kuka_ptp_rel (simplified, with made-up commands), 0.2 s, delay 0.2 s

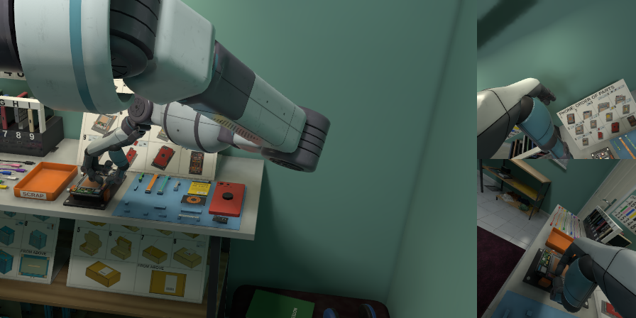R joints 57 40 -71 99 76 -51 -32, 588 -41 40, 0 0 -100, 19 98 0, 0, tips 24 45 133, 27 72 136, 8 54 92. L joints 88 23 -55 101 47 -105 58, 726 -4 509, 0 0 -100, -100 0 0, 119, tips 22 14 152, 30 -130 154, 6 -130 154. Torso joints 552. Camera -634 -375 707, 91 -1 -42, 2 -100 7

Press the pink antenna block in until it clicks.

R: PTP_REL {A1 -0.27, A2 -0.23, A3 -0.06, A4 -0.57, A5 -0.01, A6 0.28, A7 -0.46}
